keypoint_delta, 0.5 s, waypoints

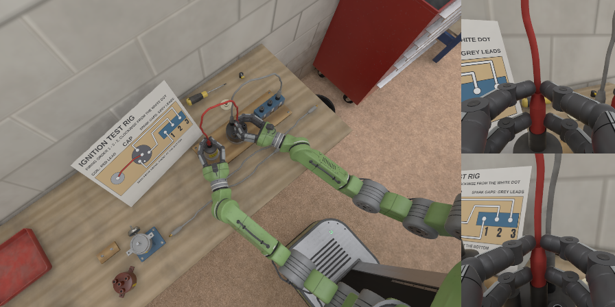R 11 961 443, -90 0 44, 44 -1 90, 3, tips 18 -9 146, 18 10 146, -18 13 146, -18 -13 146. L -98 934 353, -25 0 97, 97 3 25, 3, tips 19 9 147, 18 -10 146, -18 -13 146, -18 13 146. Base. Camera 1099, -2 95 32, 100 2 0

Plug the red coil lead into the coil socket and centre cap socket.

R516490493488500479510499522t500486502i500513502m500507501r500492501 L505491484522498506477497494t500513500i500488500m500492501r500508501 B500500500
